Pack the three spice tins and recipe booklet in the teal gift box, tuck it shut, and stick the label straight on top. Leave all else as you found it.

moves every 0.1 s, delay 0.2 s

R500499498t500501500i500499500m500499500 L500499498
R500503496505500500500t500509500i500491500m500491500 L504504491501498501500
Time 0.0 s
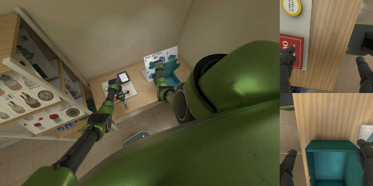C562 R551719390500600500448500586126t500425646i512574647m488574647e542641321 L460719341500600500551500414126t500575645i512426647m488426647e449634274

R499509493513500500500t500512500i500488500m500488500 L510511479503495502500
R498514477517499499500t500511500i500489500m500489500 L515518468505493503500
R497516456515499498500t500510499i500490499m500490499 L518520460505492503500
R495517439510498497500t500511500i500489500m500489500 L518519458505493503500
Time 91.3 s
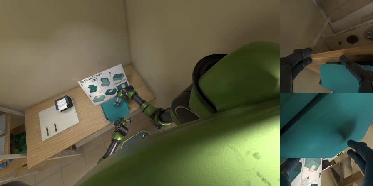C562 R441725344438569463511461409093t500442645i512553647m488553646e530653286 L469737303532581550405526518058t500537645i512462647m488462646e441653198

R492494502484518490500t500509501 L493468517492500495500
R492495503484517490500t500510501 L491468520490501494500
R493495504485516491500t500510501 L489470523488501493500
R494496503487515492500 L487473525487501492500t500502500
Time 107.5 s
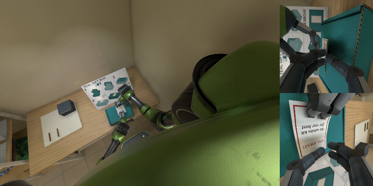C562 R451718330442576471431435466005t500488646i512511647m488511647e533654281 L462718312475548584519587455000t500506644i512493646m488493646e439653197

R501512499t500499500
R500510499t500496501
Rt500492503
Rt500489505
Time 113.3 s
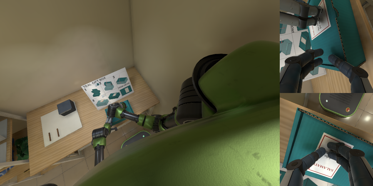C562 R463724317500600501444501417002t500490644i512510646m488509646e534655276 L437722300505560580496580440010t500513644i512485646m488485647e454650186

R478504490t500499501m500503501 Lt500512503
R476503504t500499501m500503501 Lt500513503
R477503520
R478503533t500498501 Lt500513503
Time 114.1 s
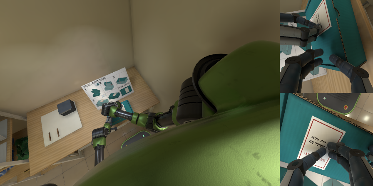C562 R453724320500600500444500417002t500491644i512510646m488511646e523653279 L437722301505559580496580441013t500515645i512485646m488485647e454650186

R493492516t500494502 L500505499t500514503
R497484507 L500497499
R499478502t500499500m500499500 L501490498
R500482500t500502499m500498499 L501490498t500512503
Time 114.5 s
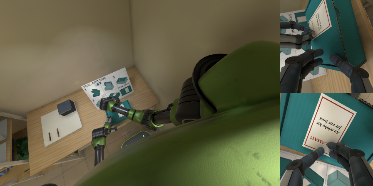C562 R449723329500600500444500417007t500487646i512511647m488513648e517651283 L437722300505560580496580440013t500515645i512485646m488485647e454650186

Lt500507502
Rt500502499 L501496499t500501501
R501498499 Lt500497500
Lt500491498
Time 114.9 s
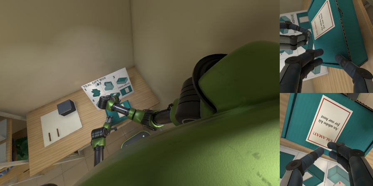C562 R449717330500600500444500417007t500487646i512511647m488511647e518651282 L438719299505559580496580441025t500528648i512485646m488485647e455649184

Lt500490497
hold
L501500499
L502499498t500498499
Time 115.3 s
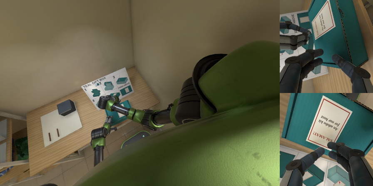C562 R448717330500600500444500417006t500487645i512511647m488511647e518651282 L438719300505559580496581441018t500521647i512485646m488485647e455649184

L503499497
Lt500499500
hold
hold
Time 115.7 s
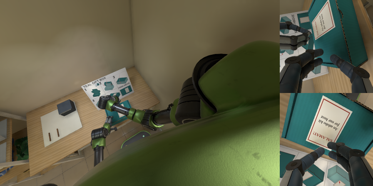C562 R449717329500600500444500417006t500488645i512511647m488511647e518651282 L438718299505559581496581441014t500517645i512485646m488485647e455649184

hold
R503487499t500492500i500509500m500508500 L500487497t500509500i500491500m500491500
R507475499t500485500i500515500m500515500 L497475494t500516500i500484500m500484500
R518465501i500514500 L489465487t500514500
R528464504 L481464481
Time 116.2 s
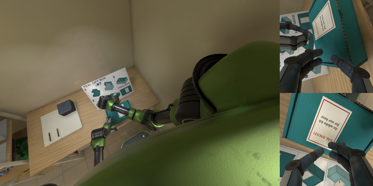C562 R449716329500600500444500417008t500486645i512512647m488512647e518651282 L438718299505559580496581441016t500517646i512484646m488484647e455649183

R536465507t500497500 L475464478
R539465508 L472465476
R540465509 L470465476
R538467509 L471468477
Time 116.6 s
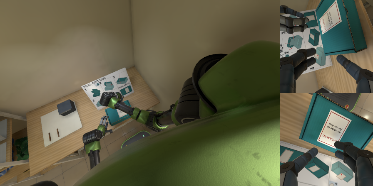C562 R457703331500600500444500417035t500473645i512526647m488526647e525653281 L432705293506559580496581441044t500531646i512470646m488470647e461647180

R527477506 L480477483
L489487491
R505496500
hold
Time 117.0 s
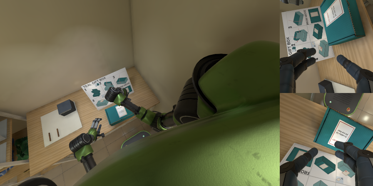C562 R468694334500600500444500417036t500473645i512526647m488526647e532654278 L423695286506559580496581441045t500531646i512469646m488469647e471645182

L500500499
hold
hold
hold
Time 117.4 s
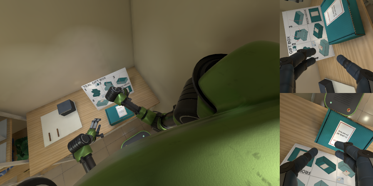C562 R469693334500600500444500417036t500473645i512526647m488526647e533654278 L422695286505559580496581441045t500531646i512469646m488469647e473645183

hold
hold
hold
hold
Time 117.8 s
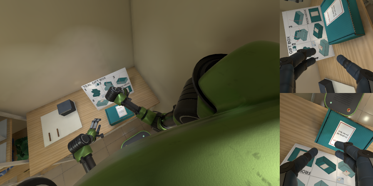C562 R469693334500600500444500417036t500473645i512526647m488526647e533654278 L422695286505559580496581441045t500531646i512469646m488469647e472645183

hold
hold
hold
hold
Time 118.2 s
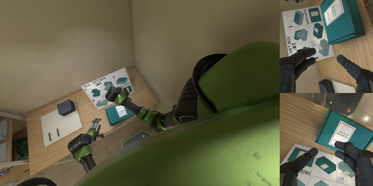C562 R469693334500600500444500417036t500473645i512526647m488526647e533654278 L422695286505559580496581441045t500531646i512469646m488469647e472645183

done
